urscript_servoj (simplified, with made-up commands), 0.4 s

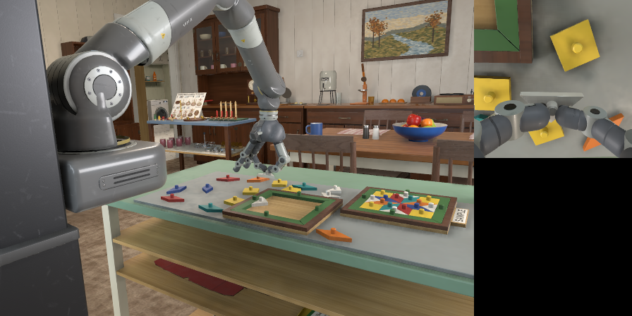R joints 4 50 13 84 -23 55 -98, 693 69 75, 0 6 -100, -7 100 6, 4, tips 0 -15 158, 30 106 172, 0 12 160, -30 106 172. Torso joints 738. Base. Camera -268 -619 357, 75 64 -19, 64 -77 -4
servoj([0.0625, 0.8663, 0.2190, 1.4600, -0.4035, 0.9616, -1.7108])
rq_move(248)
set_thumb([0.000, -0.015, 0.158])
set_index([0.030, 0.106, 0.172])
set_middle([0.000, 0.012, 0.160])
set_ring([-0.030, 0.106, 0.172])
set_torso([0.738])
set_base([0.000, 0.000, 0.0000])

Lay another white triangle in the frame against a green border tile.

servoj([0.0682, 0.8589, 0.2201, 1.4753, -0.4010, 0.9525, -1.7106])
rq_move(255)
set_thumb([0.000, -0.011, 0.156])
set_index([0.030, 0.113, 0.167])
set_middle([0.000, 0.005, 0.156])
set_ring([-0.030, 0.113, 0.167])
set_base([0.000, 0.000, 0.0004])
